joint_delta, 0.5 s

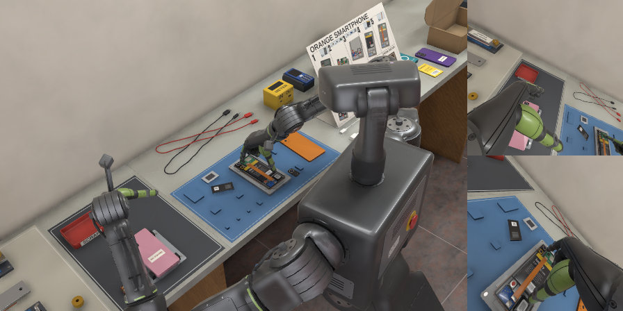R joints 85 62 -102 120 44 -56 66, 472 -228 46, 1 0 -100, 99 14 1, 66, tips 15 -8 124, 15 102 125, 7 43 74, -10 40 66, -21 39 59. L joints 47 41 -17 103 69 -86 79, 541 191 229, 3 -83 -56, -88 -29 38, 96, tips 15 12 123, 21 -106 124, 4 -106 125, -13 -107 122, -28 -104 102. Torso joints 434. Base. Camera -269 730 1148, 49 -57 -66, -80 -60 -8

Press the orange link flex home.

R484461498531440358702499t500500500i500500500m500500500r500500500l500500500 L498500500500499502499500 T502 B500500500
